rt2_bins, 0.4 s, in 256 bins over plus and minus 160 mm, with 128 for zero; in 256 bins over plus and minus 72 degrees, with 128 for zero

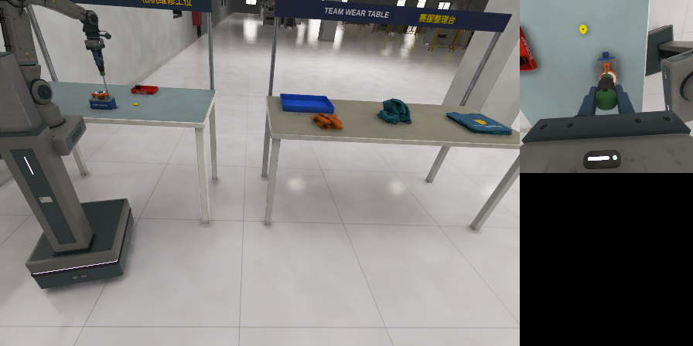R 403 -217 1118, 0 1 -100, -97 26 0, 31. Base. Camera -1375 -693 1476, 80 -24 -55, -25 -97 6

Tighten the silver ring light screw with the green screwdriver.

0 126 129 125 127 127 198 205 128 128 128
